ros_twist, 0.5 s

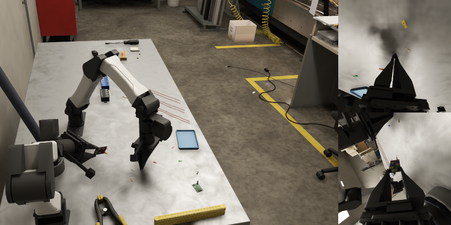R 167 -39 106, 52 71 -47, -41 -28 -87, 29. L 333 -16 12, 2 4 -100, -85 52 0, 5. Camera 275 -1005 865, 13 84 -53, 99 -12 5

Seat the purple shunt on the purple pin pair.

right_twist: {linear: {x: 0.000, y: 0.000, z: 0.000}, angular: {x: 0.00, y: 0.00, z: 0.00}}
right_gripper: {position: 0.019}
left_twist: {linear: {x: -0.005, y: 0.001, z: 0.043}, angular: {x: -0.03, y: 0.00, z: -0.08}}
left_gripper: {position: 0.001}
